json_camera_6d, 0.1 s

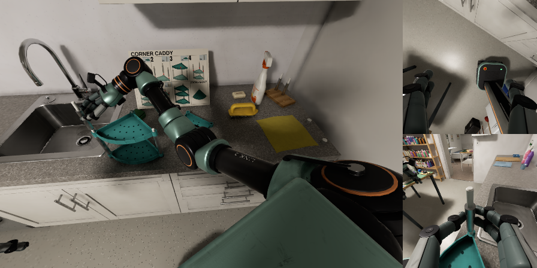R -389 -62 532, -80 60 5, -46 -66 59, 10, tips 0 -14 145, 12 14 146, -12 13 146. L -471 281 331, 0 67 74, 85 -39 35, 126, tips 0 75 145, 12 -74 147, -12 -74 147. Base. Head -32 48. Camera 594, 0 -67 -74
{"right": {"position": [-0.389, -0.062, 0.532], "rotation": [-0.390, -0.446, -0.805, -0.462, -0.661, 0.591], "gripper": 0.010, "thumb": [0.000, -0.014, 0.145], "index": [0.012, 0.014, 0.146], "middle": [-0.012, 0.013, 0.146]}, "left": {"position": [-0.471, 0.281, 0.331], "rotation": [-0.529, -0.631, 0.568, 0.849, -0.393, 0.354], "gripper": 0.126, "thumb": [0.000, 0.075, 0.145], "index": [0.012, -0.074, 0.147], "middle": [-0.012, -0.074, 0.147]}, "base": [0.000, 0.000, 0.000], "head": [-0.558, 0.837]}

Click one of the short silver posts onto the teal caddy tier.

{"right": {"position": [-0.389, -0.061, 0.533], "rotation": [-0.390, -0.446, -0.805, -0.462, -0.661, 0.591], "gripper": 0.000, "thumb": [0.000, 0.011, 0.132], "index": [0.012, -0.009, 0.135], "middle": [-0.012, -0.008, 0.136]}, "left": {"position": [-0.471, 0.281, 0.331], "rotation": [-0.529, -0.631, 0.567, 0.849, -0.393, 0.355], "gripper": 0.126, "thumb": [0.000, 0.075, 0.145], "index": [0.012, -0.074, 0.147], "middle": [-0.012, -0.074, 0.147]}, "base": [0.000, 0.000, 0.000], "head": [-0.556, 0.837]}
